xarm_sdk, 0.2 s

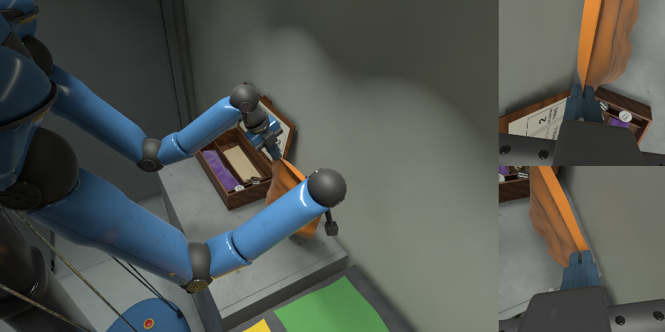R 621 -220 290, 43 51 -74, 90 -26 35, 2. L 621 -29 291, 42 -11 -90, -90 0 -43, 3. Base. Camera 178 -635 880, 38 66 -65, 87 -50 0
right.set_servo_cartesian([621.1, -220.2, 290.1, 155.0, -35.1, 88.9])
right.set_gripper_position(17)
left.set_servo_cartesian([620.8, -29.1, 291.1, -154.6, -5.6, -92.7])
left.set_gripper_position(24)
base.move(0.0, 0.0, 0.0)

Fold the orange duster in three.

right.set_servo_cartesian([632.9, -221.5, 305.9, 155.4, -35.2, 87.6])
right.set_gripper_position(0)
left.set_servo_cartesian([631.4, -28.8, 307.3, -153.8, -5.8, -92.4])
left.set_gripper_position(10)
